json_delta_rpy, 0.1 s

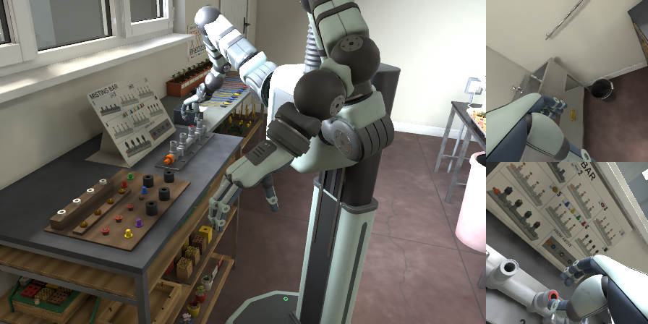R 166 -661 127, 2 -3 -100, 60 -80 3, 31, tips 12 18 104, 20 61 105, 5 61 105, -9 34 55. L 407 352 345, 0 0 -100, -100 0 0, 81, tips 13 10 103, 18 -89 104, 3 -89 105, -11 -90 102. Base. Camera 631 789 662, -40 -81 -43, -91 42 5

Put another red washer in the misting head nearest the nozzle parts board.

{"right": {"position": {"x": 13.9, "y": 17.3, "z": 0.6}, "rotation": {"roll": 0.0, "pitch": 0.0, "yaw": 2.1}, "grip": 0.38}, "left": {"position": {"x": -0.1, "y": 0.4, "z": -0.1}}}
